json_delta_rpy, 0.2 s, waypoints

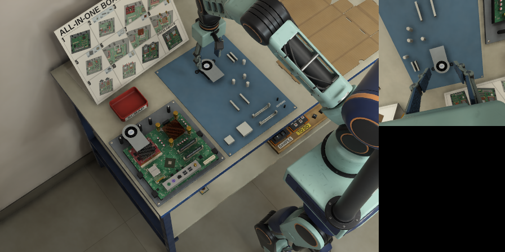R 607 27 81, 0 0 -100, 0 100 0, 70. Base. Camera -184 678 1521, 38 -27 -88, -61 -80 -2

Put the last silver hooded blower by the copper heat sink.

{"arm": {"position": {"x": 1.0, "y": -3.9, "z": -18.0}}, "base": {"forward": 0.1, "left": 0.1, "turn_left": 0.0}}
